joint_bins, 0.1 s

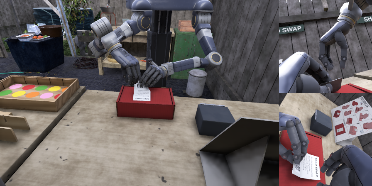R joints 76 66 -60 87 89 -86 -41, 478 -372 154, 5 3 -100, 72 70 6, 21, tips 15 29 125, 21 64 125, 4 64 125, -13 65 121, -27 68 109. L joints -11 46 -84 74 117 40 -49, 441 -308 120, 41 -79 -46, -56 19 -81, 0, tips 15 -41 123, 21 -52 125, 4 -52 126, -12 -48 121, -27 -49 109. Torso joints 508. Base. Camera 1088 -517 445, -83 25 -49, 28 96 2

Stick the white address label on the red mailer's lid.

123 128 125 127 125 129 132 56 128 128 128 128 128 128 128 128 128 128 128 128 128 128 128 128 127 128 128 126 128 129 0 128 128 128 128 128 128 128 128 128 128 128 128 128 128 128 128 128 128 128
